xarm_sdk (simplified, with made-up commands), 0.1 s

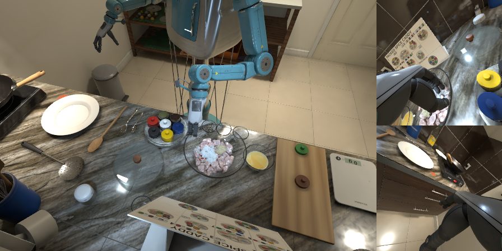R 382 -405 103, 0 0 -100, 100 0 0, 96, tips 15 -12 123, 21 106 124, 4 106 125. L 381 402 114, 0 0 -100, -66 -75 0, 22, tips 15 -28 124, 23 -65 125, 7 -65 125. Base. Camera 724 812 796, -38 -50 -78, -79 62 -1
right.set_servo_cartesian([382.3, -405.1, 103.0, 180.0, 0.0, 90.0])
right.set_gripper_position(850)
right.move_thumb(15.0, -12.0, 123.1)
right.move_index(21.2, 105.6, 124.3)
right.move_middle(4.0, 106.3, 125.3)
left.set_servo_cartesian([381.3, 402.3, 113.7, 180.0, -0.3, -41.6])
left.set_gripper_position(194)
left.move_thumb(15.1, -28.1, 124.3)
left.move_index(23.5, -64.8, 125.2)
left.move_middle(6.5, -65.3, 125.1)
base.move(0.0, 0.0, 0.0)

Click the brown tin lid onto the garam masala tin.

right.set_servo_cartesian([382.2, -405.0, 102.8, 180.0, 0.1, 90.0])
left.set_servo_cartesian([369.0, 456.9, 114.7, 179.9, 0.2, -36.1])
left.set_gripper_position(191)
left.move_thumb(15.3, -28.0, 124.2)
left.move_middle(6.5, -66.1, 125.7)
